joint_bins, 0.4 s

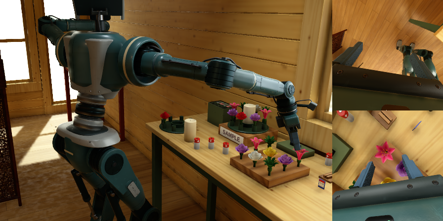R joints 80 91 -96 78 -100 62 -131, 373 -683 128, 16 -26 -95, -85 -53 0, 65. L joints -13 109 17 105 108 -88 20, 381 439 296, 0 0 -100, 0 -100 0, 110. Torso joints 417. Base. Camera -777 -1066 595, 71 63 -30, 67 -75 1

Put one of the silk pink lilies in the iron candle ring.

123 119 125 113 133 120 123 158 127 128 128 128 128 128 128 255 128 128 128 128
